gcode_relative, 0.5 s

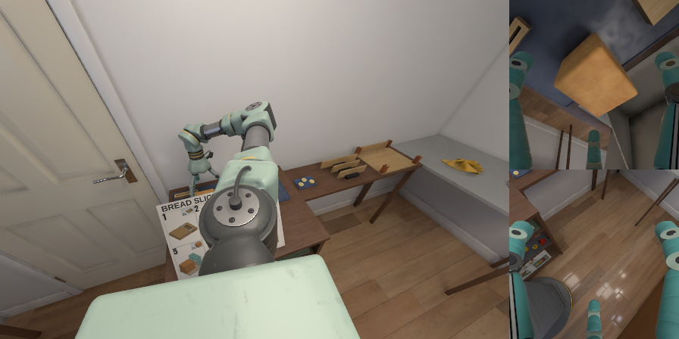R 434 -61 410, 48 56 -67, 54 -80 -28, 142, tips 0 -82 147, 71 41 147, -71 41 147. L -92 656 156, 2 -14 -99, 100 -3 2, 142, tips 0 81 147, 70 -40 146, -70 -40 146. Base. Head 80 40. Camera 39 86 710, 13 75 -65, 98 -17 0

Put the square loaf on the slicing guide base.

T2 G91 G1 X-8.2 Y-9.3 Z-11.4 A-3.3 B-4.4 C-16.1 S142.1
